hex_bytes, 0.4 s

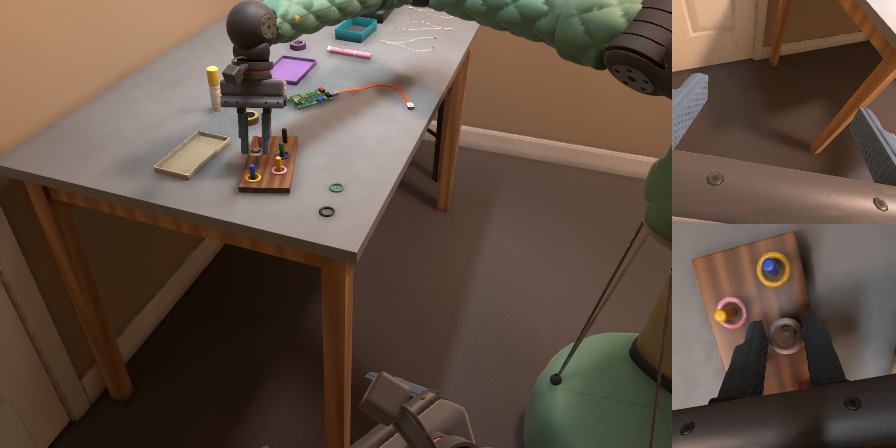R -150 540 917, -2 94 -35, -100 0 5, 27. L -8 450 292, -58 47 67, 76 2 65, 110. Camera 591, 0 62 79, 100 0 0

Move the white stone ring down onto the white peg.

7A38028DF800800801CC68028018037FF800800000
